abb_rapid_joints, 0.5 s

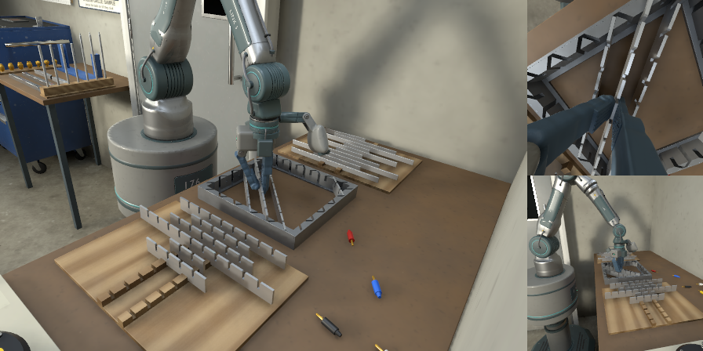R joints 4 21 124 0 34 36, 466 -32 851, 1 0 -100, 65 76 1, 3. Torso joints 96. Base. Camera 954 -575 1273, -59 66 -47, 72 69 6
MoveAbsJ [4.4,21.2,123.9,0.5,33.9,35.6], vmax, fine, tool0;
g_MoveTo 3.2;
Set_torso [95.7];
Set_base [0.0,0.0,0.0];

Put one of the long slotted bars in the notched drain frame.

MoveAbsJ [4.4,21.8,124.1,0.4,33.2,35.5], vmax, fine, tool0;
g_MoveTo 0.0;
Set_base [0.1,-0.1,0.0];
